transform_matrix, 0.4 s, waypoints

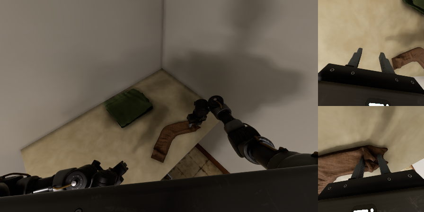R 511 -278 816, 0 1 -100, 14 -99 -1, 37. L 255 178 911, 38 0 -93, 53 -82 22, 51. Base. Head -5 55. Camera 121 -6 1628, 57 -5 -82, -9 -100 0
right matrix: 0.990 0.141 0.000 0.511 0.141 -0.990 0.006 -0.278 0.001 -0.006 -1.000 0.816; gripper: 0.037
left matrix: 0.757 0.534 0.378 0.255 0.577 -0.816 -0.003 0.178 0.307 0.220 -0.926 0.911; gripper: 0.051
base: 0.000 0.000 0.000
head: -0.089 0.961

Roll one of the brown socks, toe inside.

right matrix: 0.990 0.141 0.000 0.509 0.141 -0.990 0.001 -0.269 0.000 -0.001 -1.000 0.815; gripper: 0.019
left matrix: 0.757 0.534 0.377 0.255 0.577 -0.816 -0.003 0.178 0.306 0.220 -0.926 0.911
